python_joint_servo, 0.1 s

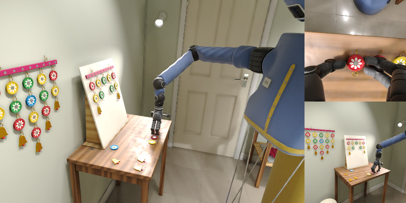R joints 86 68 -114 111 -60 -9 58, 605 -462 6, 2 8 -100, 31 95 8, 47, tips 0 -36 159, 15 34 160, -15 34 161. Torso joints 763. Base. Camera 770 806 720, -9 -93 -35, -100 7 6
arm.servo_j([1.497, 1.187, -1.988, 1.929, -1.052, -0.150, 1.011])
arm.gripper.move(0.047)
arm.move_thumb(0.000, -0.036, 0.159)
arm.move_index(0.015, 0.034, 0.160)
arm.move_middle(-0.015, 0.034, 0.161)
torso.move(0.763)
base.move(0.000, 0.000, 0.000)

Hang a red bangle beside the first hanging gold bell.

arm.servo_j([1.492, 1.186, -1.988, 1.927, -1.046, -0.154, 1.008])
arm.move_thumb(0.000, -0.035, 0.159)
arm.move_middle(-0.015, 0.034, 0.160)
